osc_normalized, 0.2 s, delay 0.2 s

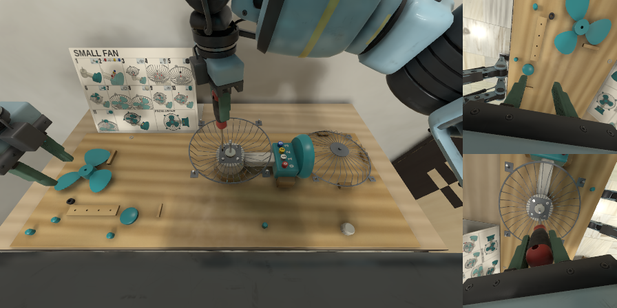R 493 24 273, 0 0 -100, -92 -40 0, 33. L 370 353 227, -1 0 -100, 100 -1 -1, 46. Base. Head 0 55. Camera 201 0 515, 58 0 -82, 0 -100 0

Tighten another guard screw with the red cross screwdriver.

[0.038, 0.006, -0.001, 0.000, -0.004, 0.664, 1.00, 0.000, 0.000, 0.000, 0.000, 0.000, 0.000, 0.17, 0.000, 0.000, 0.000, 0.000, 0.000]
